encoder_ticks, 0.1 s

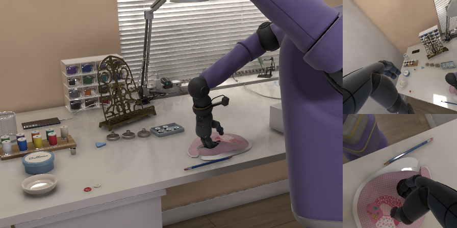R joints 87 34 -112 80 81 -75 -16, 479 -301 33, -31 -71 -63, 25 58 -77, 24, tips 17 21 106, 26 61 106, 7 61 106. L joints 135 -2 -79 69 -93 100 -108, 473 -64 550, 0 0 -100, -100 0 0, 83, tips 17 11 104, 26 -92 107, 7 -92 107. Torso joints 320. Camera 91 1081 601, 35 -88 -32, -93 -36 -4
3033,2440,777,2962,2971,1199,1862,24,17,21,106,26,61,106,7,61,106,3583,2023,1145,2839,991,3188,814,83,17,11,104,26,-92,107,7,-92,107,320

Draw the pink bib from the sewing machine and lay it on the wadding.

3062,2444,788,3001,2988,1175,1891,24,17,21,106,26,60,107,7,60,107,3582,2023,1145,2840,991,3188,816,83,17,11,104,26,-92,107,7,-92,107,320
